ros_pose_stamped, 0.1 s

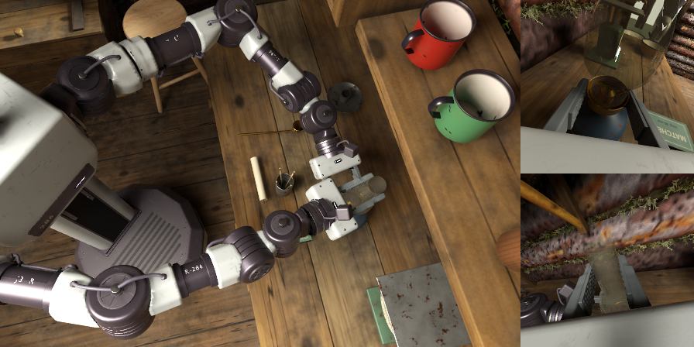R 671 374 242, 48 87 -14, 86 -50 -11, 36. L 654 365 91, 77 -54 -34, -57 -82 0, 61. Camera 616 33 1016, -20 29 -94, 84 54 -1
right_pose: {position: {x: 0.6711, y: 0.3742, z: 0.2424}, orientation: {x: -0.670, y: -0.345, z: -0.547, w: 0.363}}
right_gripper: {position: 0.0358}
left_pose: {position: {x: 0.6538, y: 0.3655, z: 0.0908}, orientation: {x: 0.781, y: -0.243, z: 0.549, w: 0.172}}
left_gripper: {position: 0.0613}

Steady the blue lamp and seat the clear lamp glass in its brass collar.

right_pose: {position: {x: 0.6666, y: 0.3763, z: 0.2401}, orientation: {x: -0.665, y: -0.354, z: -0.554, w: 0.355}}
right_gripper: {position: 0.0305}
left_pose: {position: {x: 0.6543, y: 0.3654, z: 0.0895}, orientation: {x: 0.782, y: -0.244, z: 0.548, w: 0.172}}
left_gripper: {position: 0.0526}
